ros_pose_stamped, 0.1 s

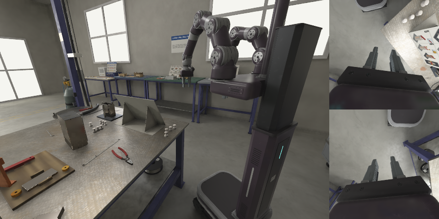R 341 -239 212, 0 0 -100, -21 98 0, 36. L 460 102 331, -1 0 -100, 37 93 0, 36. Base. Camera -428 807 527, 82 -46 -33, -49 -87 -2
right_pose: {position: {x: 0.3408, y: -0.2394, z: 0.2118}, orientation: {x: 0.105, y: -0.995, z: 0.000, w: 0.002}}
right_gripper: {position: 0.0362}
left_pose: {position: {x: 0.4599, y: 0.1025, z: 0.3314}, orientation: {x: -0.186, y: -0.983, z: 0.001, w: 0.004}}
left_gripper: {position: 0.0357}
base: {forward: 0.0000, left: 0.0000, turn_left: 0.000}

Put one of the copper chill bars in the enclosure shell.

right_pose: {position: {x: 0.3410, y: -0.2406, z: 0.2114}, orientation: {x: 0.105, y: -0.995, z: 0.000, w: 0.002}}
left_pose: {position: {x: 0.4601, y: 0.1011, z: 0.3315}, orientation: {x: -0.186, y: -0.983, z: 0.000, w: 0.005}}
base: {forward: -0.0024, left: 0.0060, turn_left: 0.001}
